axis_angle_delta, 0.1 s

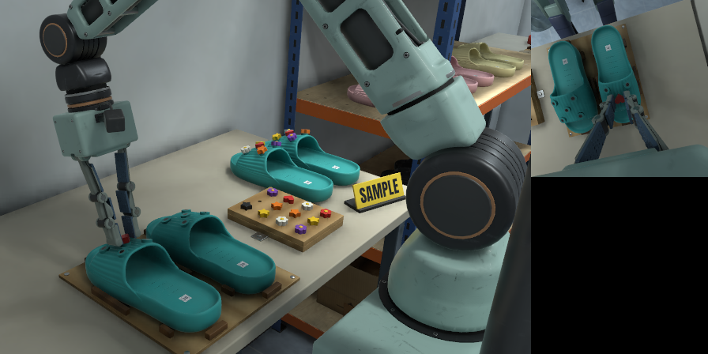R 483 114 90, -28 0 -96, -2 100 0, 21. Base. Camera -152 570 535, 57 -71 -42, -77 -64 5

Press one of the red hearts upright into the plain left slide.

position: 0.0 0.0 0.2; rotation: 0.02 1.00 -0.05 0.1; gripper: 0.0
base: 0.0 0.0 0.0
